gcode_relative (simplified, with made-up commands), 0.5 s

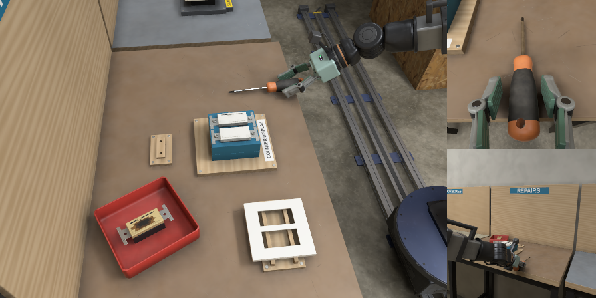R 697 -185 21, 85 1 -53, 1 -100 0, 49. Base. Camera 944 572 700, -7 -63 -77, -99 11 0

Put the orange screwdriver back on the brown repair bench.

G91 G1 X-1.2 Y-0.4 Z-0.3 A0.1 B25.8 C-0.3 S48.8
